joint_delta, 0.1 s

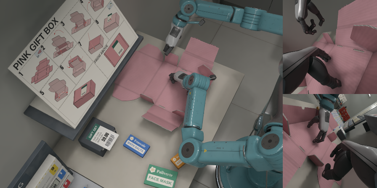R joints 68 20 -41 64 75 -78 -68, 628 -127 98, 21 0 -98, 1 100 0, 15, tips 17 26 106, 17 69 107, 6 43 74. L joints 59 16 -71 98 22 -74 51, 511 -17 17, 0 -1 -100, -92 39 -1, 77, tips 14 -1 124, 21 -93 126, 4 -93 124. Torso joints 239. Base. Camera 218 701 1377, 28 -39 -88, -87 -49 -7

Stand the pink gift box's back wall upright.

R488493498478496517477495t501504500i501495499m500500499 L490504492491492515500501t501500501i500499499m501500500
